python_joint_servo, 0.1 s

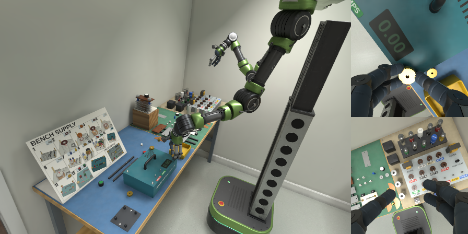R joints 17 12 128 48 -110 110, 534 -265 1243, 37 -4 -93, -26 -96 -6, 42, tips 0 -30 145, 12 29 147, -12 29 146. L joints 49 15 66 39 -80 85, 438 536 899, 0 3 -100, 78 -62 -2, 15, tips 0 15 145, 12 -17 146, -12 -17 146. Torso joints 828. Base. Camera 111 1299 1556, 36 -81 -46, -89 -45 9
right.servo_j([0.291, 0.208, 2.227, 0.831, -1.917, 1.918])
right.gripper.move(0.042)
right.move_thumb(0.000, -0.030, 0.145)
right.move_index(0.012, 0.029, 0.147)
right.move_middle(-0.012, 0.029, 0.146)
left.servo_j([0.861, 0.254, 1.156, 0.687, -1.401, 1.482])
left.gripper.move(0.015)
left.move_thumb(0.000, 0.015, 0.145)
left.move_index(0.012, -0.017, 0.146)
left.move_middle(-0.012, -0.017, 0.146)
torso.move(0.828)
base.move(0.000, 0.000, 0.000)

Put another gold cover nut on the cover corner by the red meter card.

left.servo_j([0.852, 0.359, 1.006, 0.600, -1.683, 1.041])
left.gripper.move(0.001)
left.move_thumb(0.000, 0.006, 0.142)
left.move_index(0.012, -0.008, 0.143)
left.move_middle(-0.012, -0.009, 0.144)
